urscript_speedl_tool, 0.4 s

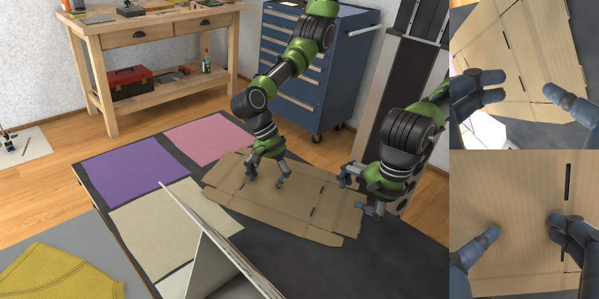R 125 598 703, -1 100 0, -87 -1 50, 59, tips 0 -38 145, 12 37 146, -12 38 146. L 312 541 578, -31 82 49, 43 58 -69, 39, tips 0 29 129, 12 -27 130, -12 -27 130. Base. Camera 617, 1 58 82, 100 -1 0

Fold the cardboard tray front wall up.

speedl(in_tool([0.000, 0.000, 0.000, 0.00, 0.00, 0.00]), a=5) # right
rq_move(130) # right
set_thumb([0.000, 0.000, 0.000]) # right
set_index([0.000, 0.000, 0.000]) # right
set_middle([0.000, 0.000, 0.000]) # right
speedl(in_tool([0.075, 0.018, -0.010, -0.01, -0.37, -0.51]), a=5) # left
rq_move(176) # left
set_thumb([0.000, 0.000, 0.000]) # left
set_index([0.000, 0.000, 0.000]) # left
set_middle([0.000, 0.000, 0.000]) # left
set_base([0.000, 0.000, 0.000])
